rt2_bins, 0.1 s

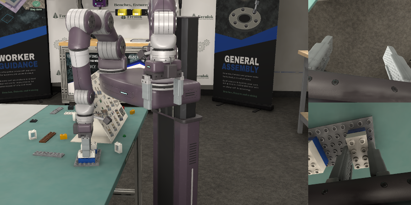R 274 -12 807, 0 0 -100, 50 87 1, 30. L 219 420 1089, 1 0 -100, -100 2 -1, 94. Base. Camera 840 1290 1360, -54 -80 -25, -83 56 0

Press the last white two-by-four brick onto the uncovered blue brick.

0 128 128 125 127 128 128 199 128 128 128 128 128 128 0 128 128 128
